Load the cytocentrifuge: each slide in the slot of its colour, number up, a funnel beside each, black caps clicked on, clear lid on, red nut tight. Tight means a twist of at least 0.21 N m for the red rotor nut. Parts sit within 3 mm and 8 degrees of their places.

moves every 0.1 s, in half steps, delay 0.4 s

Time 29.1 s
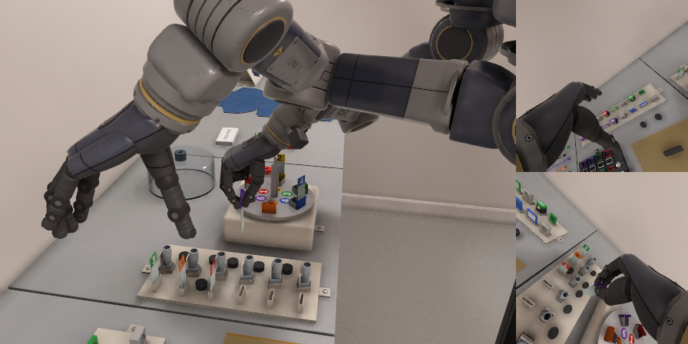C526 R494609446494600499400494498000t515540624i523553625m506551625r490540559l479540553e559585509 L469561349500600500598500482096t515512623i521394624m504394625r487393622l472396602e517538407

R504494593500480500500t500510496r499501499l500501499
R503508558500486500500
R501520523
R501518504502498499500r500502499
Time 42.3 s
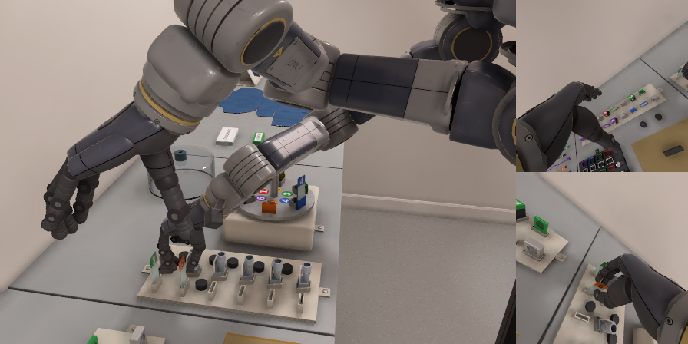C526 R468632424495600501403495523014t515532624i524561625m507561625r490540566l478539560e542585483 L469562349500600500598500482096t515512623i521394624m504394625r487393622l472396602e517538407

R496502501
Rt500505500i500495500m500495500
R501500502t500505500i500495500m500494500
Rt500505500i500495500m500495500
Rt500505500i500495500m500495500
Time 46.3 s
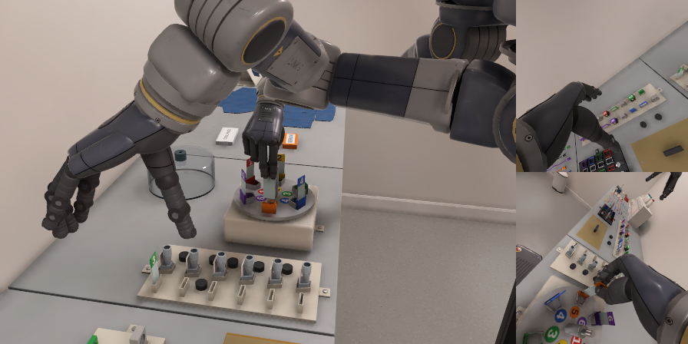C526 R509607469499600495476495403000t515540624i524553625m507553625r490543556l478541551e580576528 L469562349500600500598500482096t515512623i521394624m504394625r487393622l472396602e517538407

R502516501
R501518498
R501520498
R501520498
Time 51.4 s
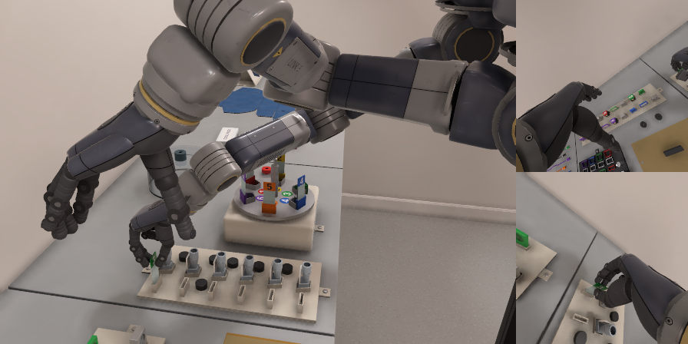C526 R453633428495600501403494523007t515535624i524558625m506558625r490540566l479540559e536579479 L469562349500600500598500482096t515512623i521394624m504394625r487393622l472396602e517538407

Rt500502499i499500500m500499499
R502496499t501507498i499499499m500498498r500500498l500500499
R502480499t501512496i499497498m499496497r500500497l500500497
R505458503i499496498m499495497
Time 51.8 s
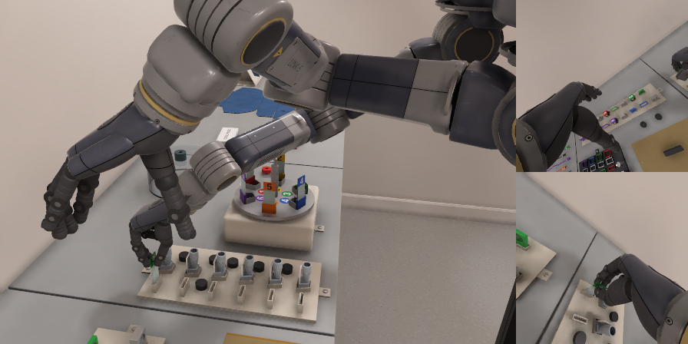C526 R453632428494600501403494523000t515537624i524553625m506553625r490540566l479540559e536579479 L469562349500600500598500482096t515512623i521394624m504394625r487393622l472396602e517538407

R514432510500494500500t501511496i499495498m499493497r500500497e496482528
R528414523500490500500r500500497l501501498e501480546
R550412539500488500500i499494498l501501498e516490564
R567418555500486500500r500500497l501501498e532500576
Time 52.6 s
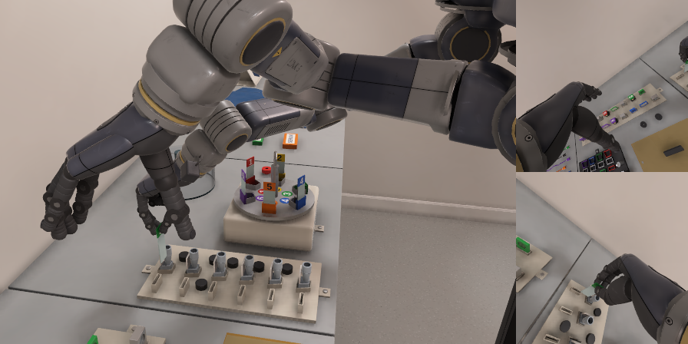C526 R459614432494600501402494517000t515540624i524553625m506552625r490540561l479540555e537576489 L469562349500600500598500482096t515512623i521394624m504394625r487393622l472396602e517538407

R592462574499484498500e583512565
R594466574499484498500e592512560
R595472577499484498500t500510496r500501499e601514550
R595478577500484500500e613516541
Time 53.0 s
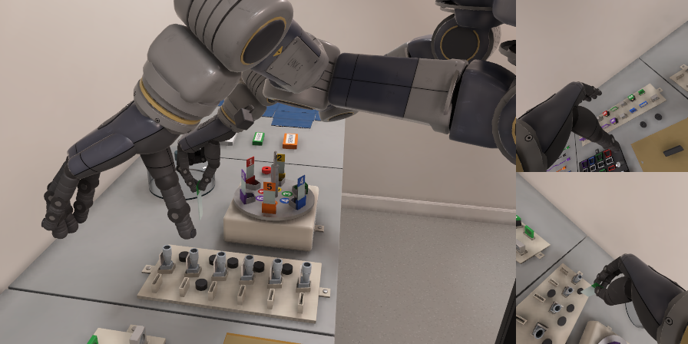C526 R476600448494600500400494505000t515540624i524552625m506552625r490541558l479541553e549578507 L469562349500600500598500482096t515512623i521394624m504394625r487393622l472396602e517538407

R597486577502484499500e624518529
R598494579501484497500e631518512
R597504577499486498500e641524490
R594518576499486498500
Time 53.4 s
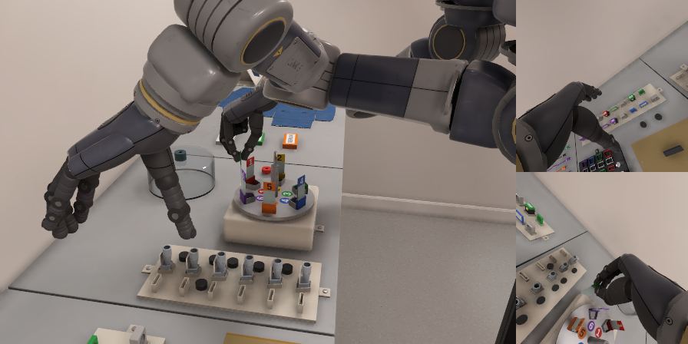C526 R496593465494600499400494493000t515540624i524552625m506552625r490542557l478542551e569581520 L469562349500600500598500482096t515512623i521394624m504394625r487393622l472396602e517538407

R581540567499484498500
R564560551499486498500
R538562528500490500500
R513550509
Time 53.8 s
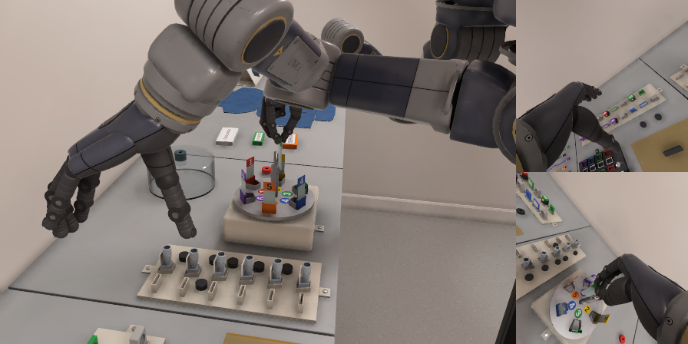C526 R516592483494600499402494482000t515539623i524552625m506552625r490542556l478542551e599586523 L470561349500600500598500482096t515512623i521394624m504394625r487393622l472396602e517538407

R502528501
R502510499
hold
hold
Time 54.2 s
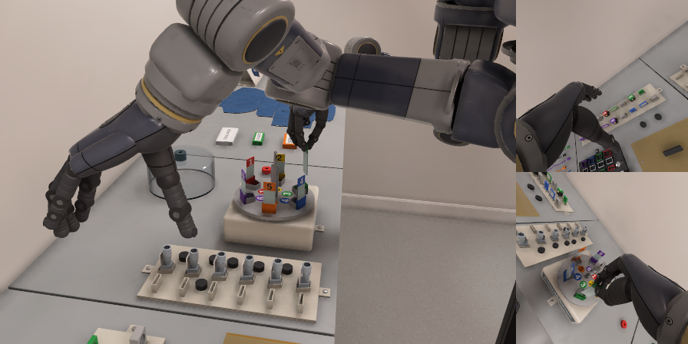C526 R530603494494600498404494472000t515539623i524552625m506552625r490542556l478542551e622594509 L470561349500600500598500482096t515512623i521394624m504394625r487393622l472396602e517538407

hold
hold
hold
hold
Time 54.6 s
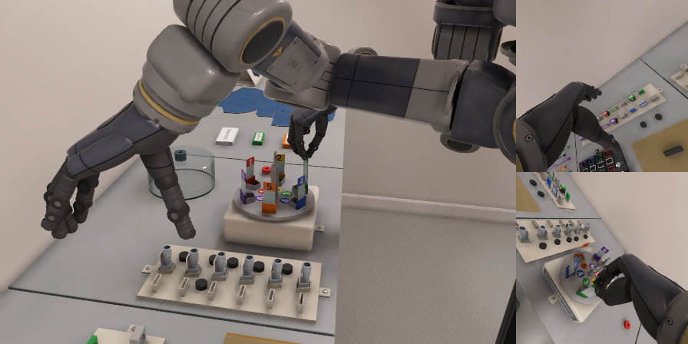C526 R530607494494600498404494472000t515539623i524552625m506552625r490542556l478542551e624595506 L469562349500600500598500482096t515512623i521394624m504394625r487393622l472396602e517538407

R501498498
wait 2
R502496499501492504500e468544449
R504496499500486508500e445572408
R503502497498488507500e449556415
R503510497e465530442
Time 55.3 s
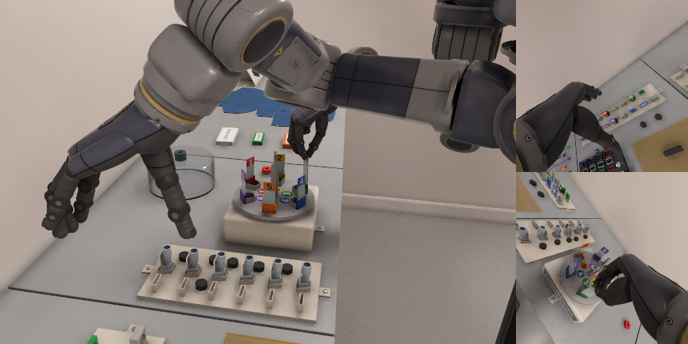C526 R530606494495600498404494472000t515539623i524552625m506552625r490542556l478542551e624595506 L469562349500600500598500482096t515512623i521394624m504394625r487393622l472396602e517538407

R502516499501498502500e470522449
R502520501e466522444
R502520499e465518442
R501522498e466512445
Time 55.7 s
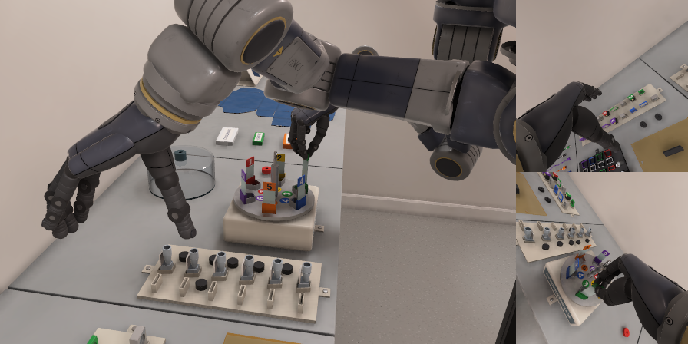C526 R530607494490599497407490465000t515539623i524552625m506552625r490542556l478542551e616605491 L469562349500600500598500482096t515512623i521394624m504394625r487393622l472396602e517538407

R503518497e474508458
R504510499e484504474
R504504499e491500490
Re498500499
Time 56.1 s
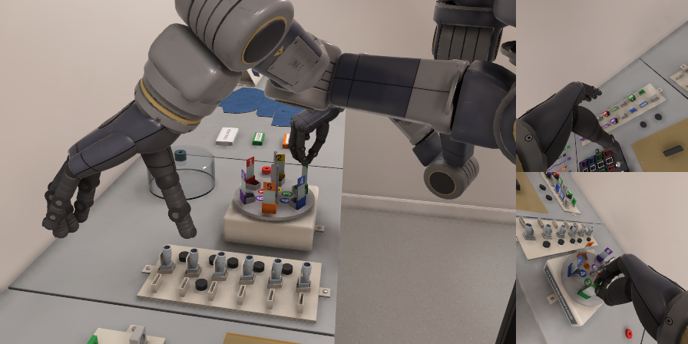C526 R530611494489599497407489464000t515539623i524552625m506552625r490542556l478542551e609610478 L470561349500600500598500482096t515512623i521394624m504394625r487393622l472396602e517538407

R502500499
hold
Rt500510497i499495498r499501499
R502498499t500505499i499498499m500498499e499498504
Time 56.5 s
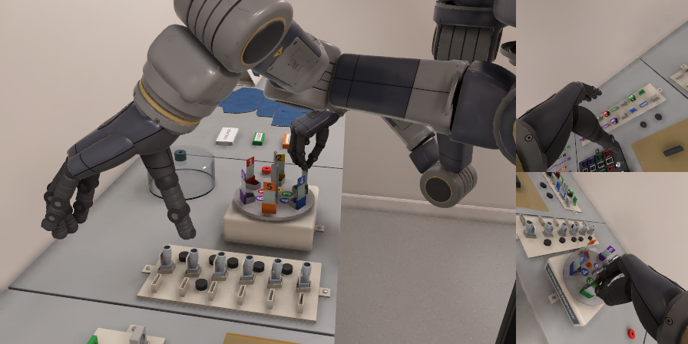C526 R530613494490599497407489464000t515539623i524552625m506552625r490542556l478542551e605612470 L469562349500600500598500482096t515512623i521394624m504394625r487393622l472396602e517538407

Rt500499500i500501500m500501500r500499500e497498503
Rt500499500i500502500m500502500r501499500
R502498499t500497500i500503500m500503500e496500501
R503486497500498500500t500496500i500504500m500504500e502498520
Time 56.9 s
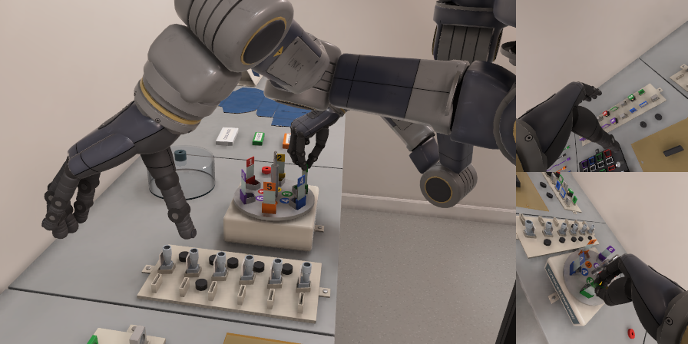C526 R530613494489599497407489464000t515539624i524552625m506552625r490543556l478542551e605612470 L469562349500600500598500482096t515512623i521394624m504394625r487393622l472396602e517538407

R503470495499496498500t500491500i500510500m500510500r500499502l500499502e509494550
R501462483501486498500i500510500m500510500r500499506l500499503e509490570
R498460459501472498500r499499505l501497504e505486578
R495474428501460498500l501499505e502484568
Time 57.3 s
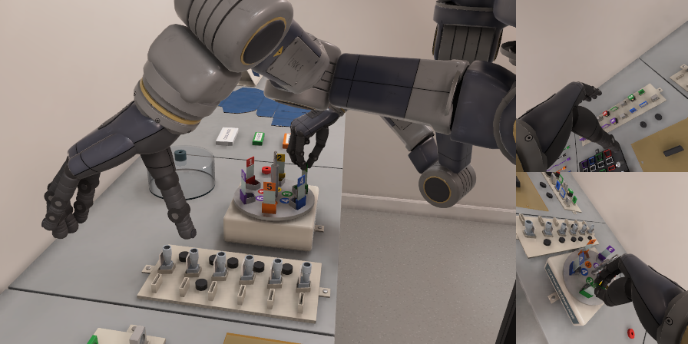C526 R530613494490599497407489464003t515537624i524555625m506555625r491542556l478542551e604612470 L469562349500600500598500482096t515512623i521394624m504394625r487393622l472396602e517538407

R493496404501452498500r500500502l500500503e493488546
R494514391501446498500r500500502l500500503e485494526
R492524387501446498500r500500502
R491532390501446498500r500500502
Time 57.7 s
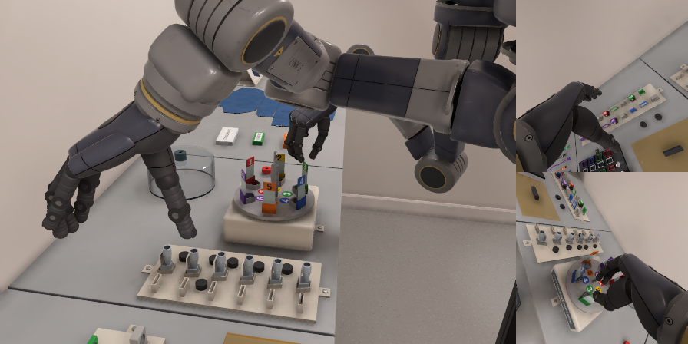C526 R530605488492600497414491450021t515529624i524565625m506565625r490540561l479539555e605610483 L470561349500600500598500482096t515512623i521394624m504394625r487393622l472396602e517538407

R492538394503446497500r500500502l500500501
R493544395504446499500r500500502
R492550398502446499500
R493554404502446499500
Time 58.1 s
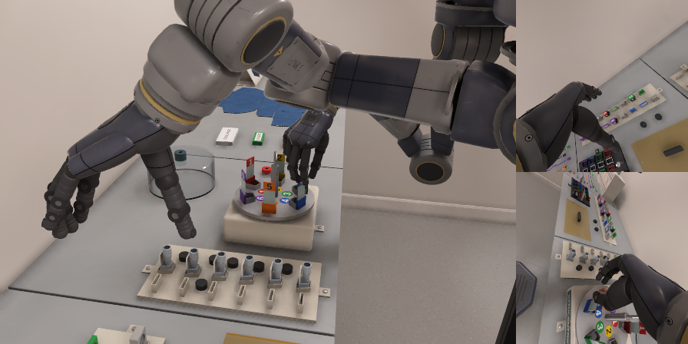C526 R528609464496600496440494420022t515528624i524565625m506565625r490540564l478539558e602608491 L469562349500600500598500482096t515512623i521394624m504394625r487393622l472396602e517538407

R493558410502448499500
R495556428503458501500
R497550455503468501500
R500542479501482502500
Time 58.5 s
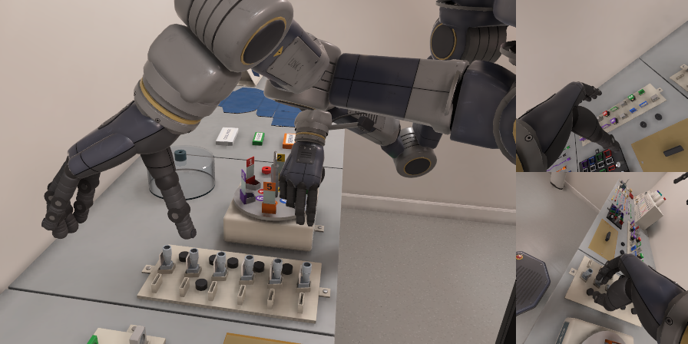C526 R527619442500600498478498403022t515528624i524565625m506565625r490540566l478539559e592606495 L469562349500600500598500482096t515512623i521394624m504394625r487393622l472396602e517538407

R501536496498494501500
R502524499
R503510501
hold
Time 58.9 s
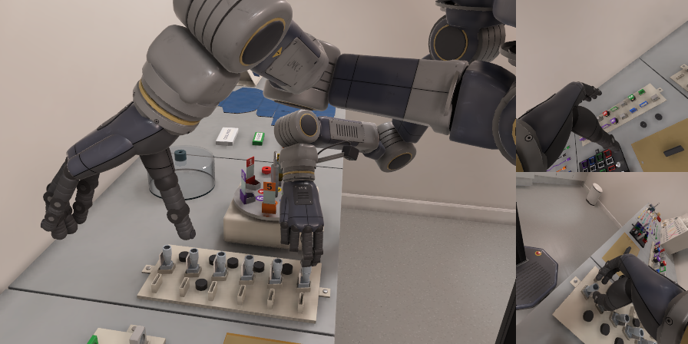C526 R526631429500600501507501400022t515528624i524565625m506565625r490540566l478539559e580603497 L469562349500600500598500482096t515512623i521394624m504394625r487393622l472396602e517538407

hold
Rt500499500
R502500499t500503500i500496500m500496500
R502502499
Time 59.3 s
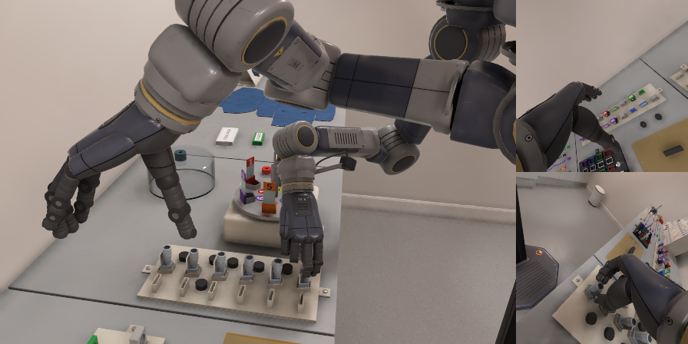C526 R526635428500600500508500400022t515528624i524565625m506565625r490540566l478539559e581604495 L470562349500600500598500482096t515512623i521394624m504394625r487393622l472396602e517538407

Rm500496500
Rt500503500i500496500m500496500
Ri500496500m500496500
Rt500503500i500496500m500496500
Rt500498500i500495500m500495500
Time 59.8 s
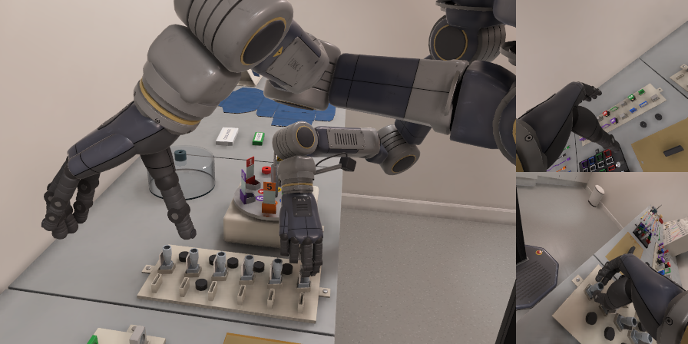C526 R526635428500600500508500400016t515531624i524562625m506562625r490540566l478539559e581604495 L469562349500600500598500482096t515512623i521394624m504394625r487393622l472396602e517538407

R502496499t500503499i499499499m500499499
R502480501t501509498i499498499m500498498r500500498l501500499
R502460501500502500500t501516495i499497498m500497497r500500497l501501497
R500438506500506500500t501514496i499495498m500495498
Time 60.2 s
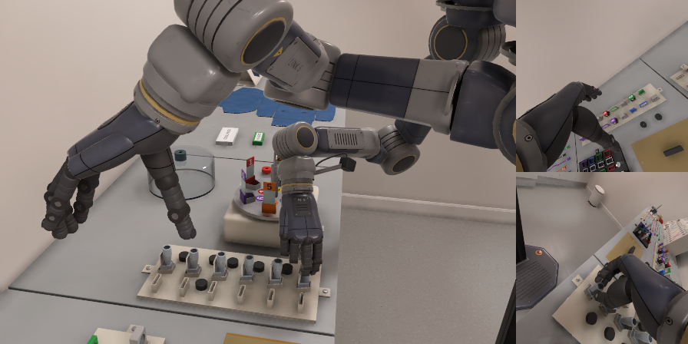C526 R526635428500600500508500400012t515532624i524559625m506558625r490540566l478539559e581604495 L469562349500600500598500482096t515512623i521394624m504394625r487393622l472396602e517538407

R496420516500512500500i499493498m499493498r500500497l501500497
R491408532500514500500r500500497l500500498
R486404550500516500500l500500498
R481412567500518500500m500494497r500500497l500500498
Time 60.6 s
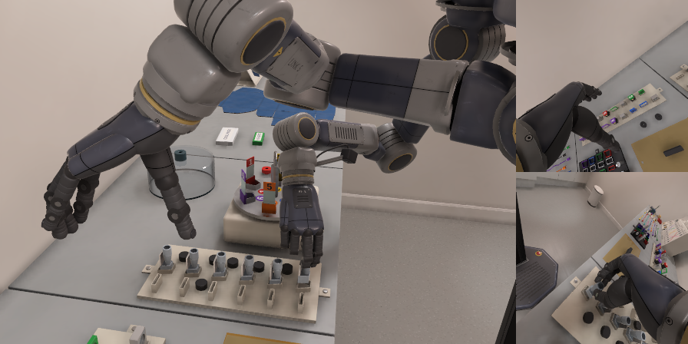C526 R526629429500600500507500400010t516534624i524559625m507558625r490540564l479540557e580604496 L469562349500600500598500482096t515512623i521394624m504394625r487393622l472396602e517538407

R476422579500518500500
R473434590500518500500r500501497l500501498
R471446597502516499500
R468458600502516499500e503452558
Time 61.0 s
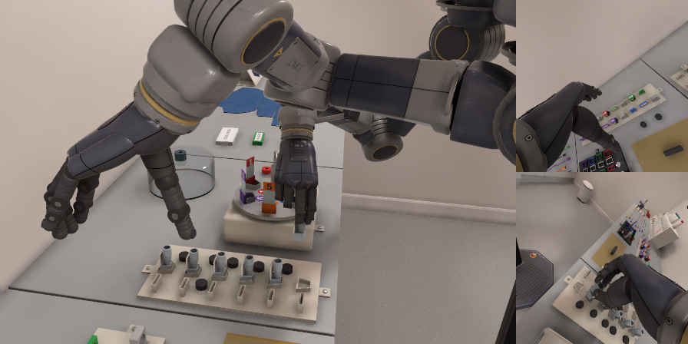C526 R523609437500600500495500400009t516534624i524558625m506558625r490540560l479540554e573599501 L469562349500600500598500482096t515512623i521394624m504394625r487393622l472396602e517538407

R467468602500518500500r499501499l500501499e513450561
R468482606500518500500e515464543
R466494609500518500500
R468512606500516500500t500512496r500501499l500500499
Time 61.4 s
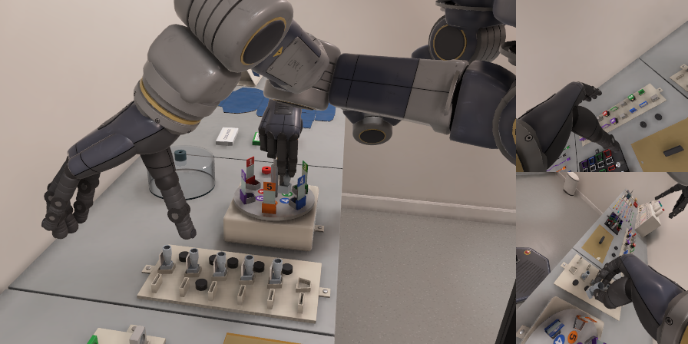C526 R516596457500600500482500402009t516534624i524558625m506558625r490541557l478541552e571592510 L469562349500600500598500482096t515512623i521394624m504394625r487393622l472396602e517538407

R469530597502516499500
R475554577502516499500
R482570556502516501500
R492566528502510501500e520518490
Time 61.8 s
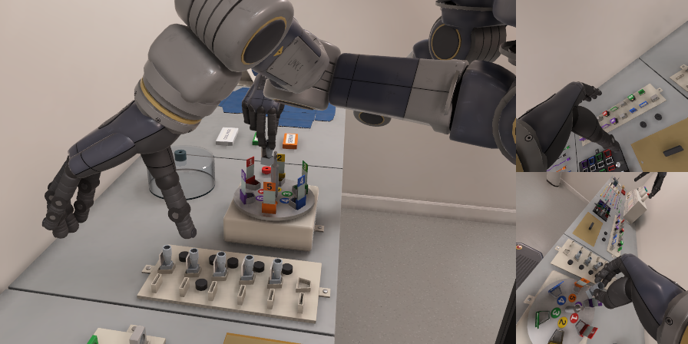C526 R507593481500600499469499405009t516534624i524558625m506558625r490542557l478542551e574584520 L470562349500600500598500482096t515512623i521394624m504394625r487393622l472396602e517538407

R500548506
R501524498501502502500
hold
hold
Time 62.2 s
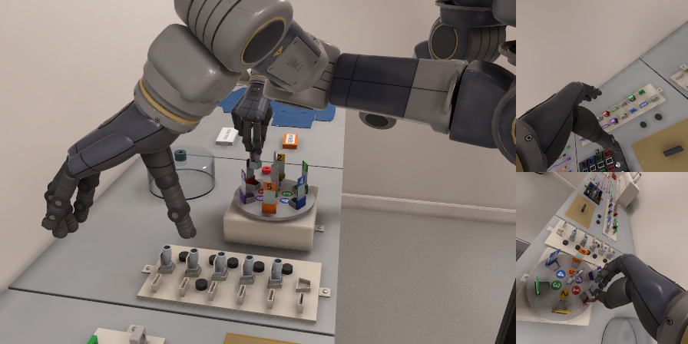C526 R502606497500600500458500409009t515534624i524558625m506558625r490542556l478542551e578586520 L469562349500600500598500482096t515512623i521394624m504394625r487393622l472396602e517538407

R502498499
R502500499
R502508499495496497500
R499514498492492494500
R494512502494492495500
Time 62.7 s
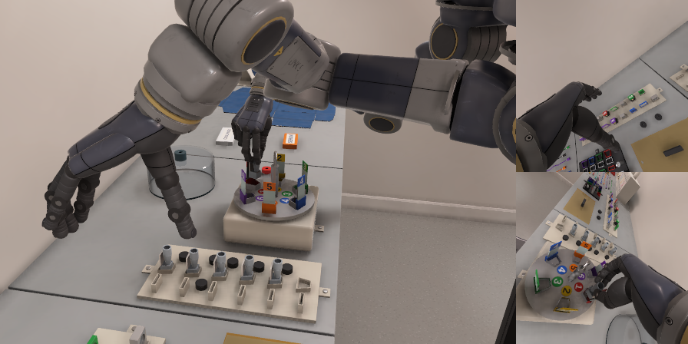C526 R502610497500600500457500410009t515534624i524558625m506558625r490542556l478542551e580588518 L469562349500600500598500482096t515512623i521394624m504394625r487393622l472396602e517538407

R492510507
R497510503
R502512499
R503514497
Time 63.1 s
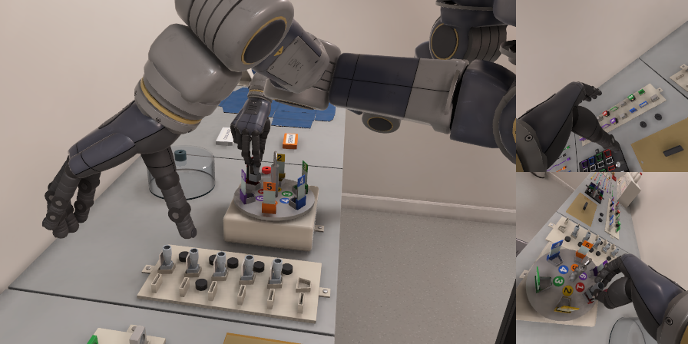C526 R501613497502600496460497408009t515534624i524558625m506558625r490542556l478542551e579588518 L470562349500600500598500482096t515512623i521394624m504394625r487393622l472396602e517538407

R503514497
R503512497
R503508497
R501504498
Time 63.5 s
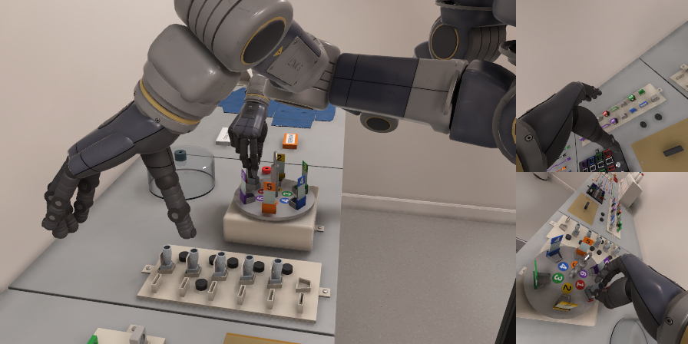C526 R500615498503600496461497408009t515534624i524558625m506558625r490542556l478542551e578588518 L470562349500600500598500482096t515512623i521394624m504394625r487393622l472396602e517538407

hold
R502500499
hold
Rt500509497i499495498m500496498
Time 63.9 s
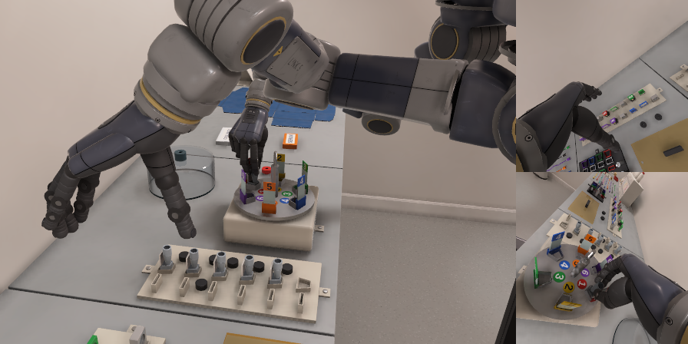C526 R501618498503600496461497408009t515534624i524558625m506558625r490542556l478542551e579589517 L469562349500600500598500482096t515512623i521394624m504394625r487393622l472396602e517538407

Rt500503499i500498499m500498499
R501498498t500499500i500501500m500501500
Rt500498500i500502500m500502500
Rt500497500i500504500m500504500
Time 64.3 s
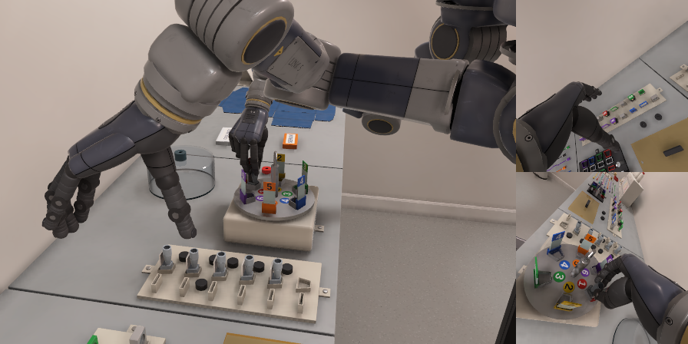C526 R501618498503600496461497408009t515534624i524558625m506558625r490542556l478542551e579589517 L470562349500600500598500482096t515512623i521394624m504394625r487393622l472396602e517538407

Rt500496500i500504500m500504500
R503492497
R503474497t500499500i500504500m500504500r500499502l500499501
R503456491501496502500r500499504l500499504
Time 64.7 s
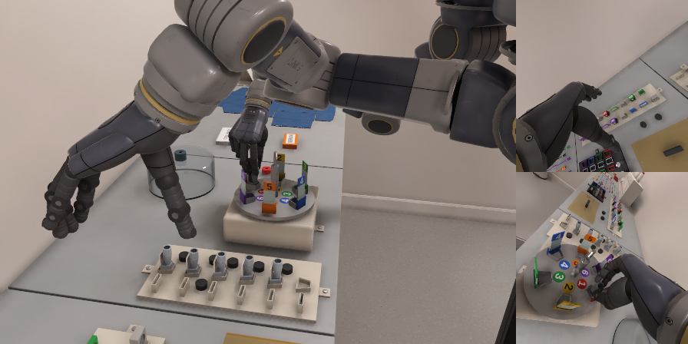C526 R501618498503600496461497408013t515531624i524560625m506559625r490542556l478542551e579589517 L469562349500600500598500482096t515512623i521394624m504394625r487393622l472396602e517538407

R507448462501490502500l500499503
R512448429500486500500r500499506l501499505e480488504
R515460405502482499500l501500503
R518478394502482501500r500499505l500500503
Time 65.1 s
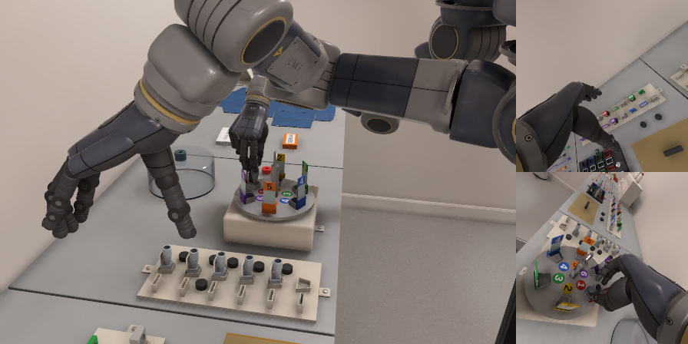C526 R501614497502600496462497408021t515528624i524564625m506564625r490542557l478541551e578588518 L469562349500600500598500482096t515512623i521394624m504394625r487393622l472396602e517538407

R520494387501482502500t500499500r500500502l500500502
R520506387500482500500r500500502
R518516390501482502500e475512474
R517526392501482502500l501500501e475512474
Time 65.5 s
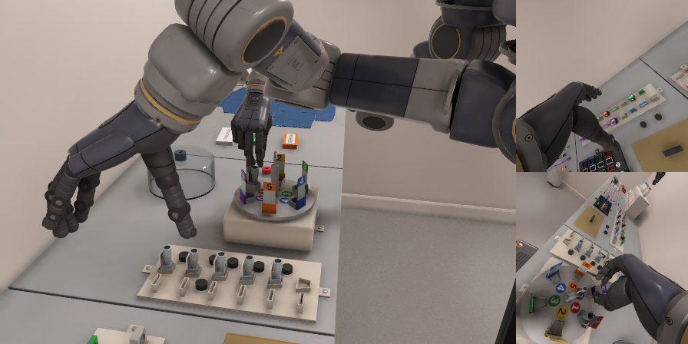C526 R503605482502600498473498404022t515528624i524566625m506565625r490540563l478540557e575586518 L470561349500600500598500482096t515512623i521394624m504394625r487393622l472396602e517538407

R518536396501482502500e475514468
R517546399501482502500
R516560409501482502500l500499501
R514572423501482502500
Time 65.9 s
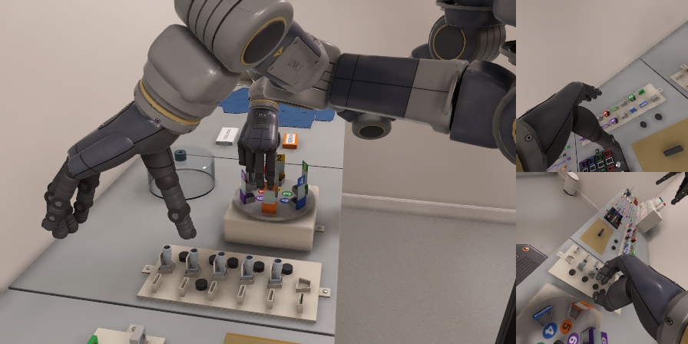C526 R508607457501600499486499401023t515528624i524566625m506565625r490540566l478540558e570590512 L469562349500600500598500482096t515512623i521394624m504394625r487393622l472396602e517538407

R509576449501484502500
R506574473501486502500
R505558488
R503538497
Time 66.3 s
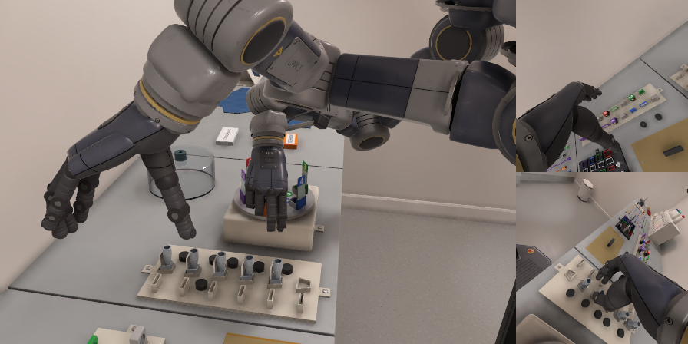C526 R511619436501600500500500400023t515528624i524566625m506565625r490540566l479539559e566594504 L469562349500600500598500482096t515512623i521394624m504394625r487393622l472396602e517538407

R502518501
hold
hold
hold
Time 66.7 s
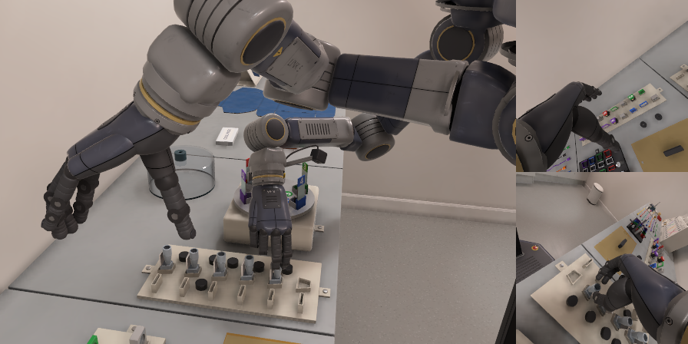C526 R512633431500600500508500400023t515528624i524566625m506565625r490540566l478539560e567598499 L469562349500600500598500482096t515512623i521394624m504394625r487393622l472396602e517538407

R502500499t500503500i499496500m500496500
R502502499
Ri500496500m500496500
Rt500503500i500496500m500496500
Ri500496500m500496500
Rt500503500i500496500m500496500
